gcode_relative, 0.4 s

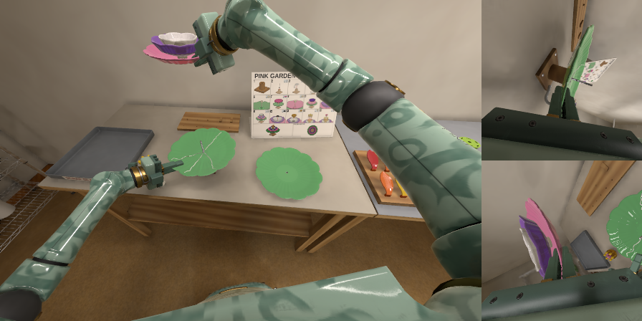R 668 26 390, 67 54 -51, -41 -30 -86, 4. L 551 153 82, 50 -80 -32, 18 -26 95, 3. Base. Camera 134 -12 551, 65 -11 -76, -16 -99 0

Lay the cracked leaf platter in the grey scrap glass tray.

T1 G91 G1 X0.0 Y0.0 Z0.0 A0.0 B0.0 C0.0 S0.0
T2 G91 G1 X0.1 Y0.2 Z6.6 A0.0 B0.0 C0.0 S0.3
